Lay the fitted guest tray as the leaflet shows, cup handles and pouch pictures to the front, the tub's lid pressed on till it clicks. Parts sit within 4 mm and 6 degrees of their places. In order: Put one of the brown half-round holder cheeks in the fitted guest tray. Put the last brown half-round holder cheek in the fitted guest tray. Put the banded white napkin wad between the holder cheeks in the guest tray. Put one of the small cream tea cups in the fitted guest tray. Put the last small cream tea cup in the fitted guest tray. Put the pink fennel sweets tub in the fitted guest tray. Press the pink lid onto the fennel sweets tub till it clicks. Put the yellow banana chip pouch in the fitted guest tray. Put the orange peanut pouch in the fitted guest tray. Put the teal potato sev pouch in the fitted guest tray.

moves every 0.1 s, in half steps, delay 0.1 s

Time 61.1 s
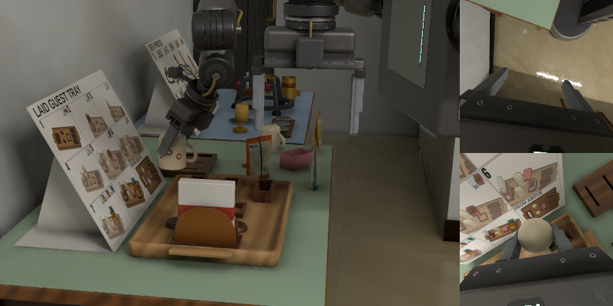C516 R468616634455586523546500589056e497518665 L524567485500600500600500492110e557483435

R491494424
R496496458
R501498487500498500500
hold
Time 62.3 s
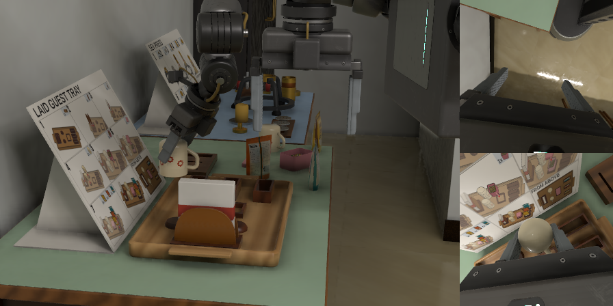C516 R472615624456587524547499588056e502517655 L524568489501600500599499487110e555483437

L506496504 B452503433
B454503434
R499500498 L497502497 B458502441
B466502455
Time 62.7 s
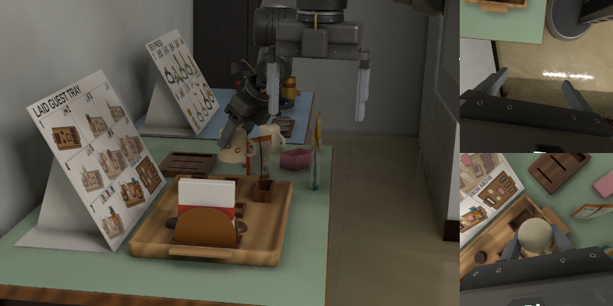C516 R505615649461586532563500578056e539517674 L530567507500600500595500469110e550483450

R497500497 L497502497 B478501469
B491500489
R492502497 L495502498 B498500512
B500500532
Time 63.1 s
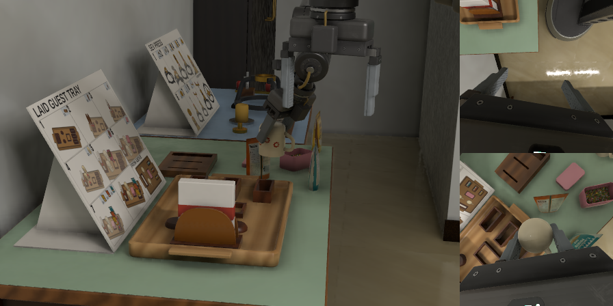C516 R523614659464586535570501571056e559517680 L535567514500600499592500460110e549483456

R495500493 L499502492 B501500546
B501500550
B500500541
B499500524
